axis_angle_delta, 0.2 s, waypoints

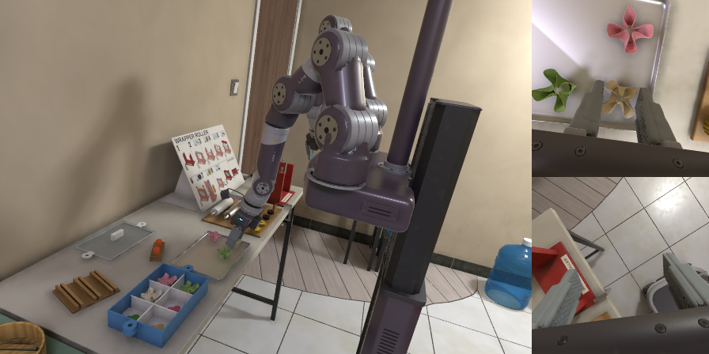R 207 -418 231, -16 -42 -89, -94 35 0, 94. L 349 39 33, 31 0 -95, 1 -100 1, 38. Base. Camera -31 905 575, 31 -89 -32, -92 -37 13

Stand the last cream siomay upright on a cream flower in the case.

right position: 0.0 0.1 0.0; rotation: -0.78 -0.28 0.56 0.6
left position: -0.1 0.0 0.0; rotation: 0.36 0.93 0.11 0.2; gripper: 3.4
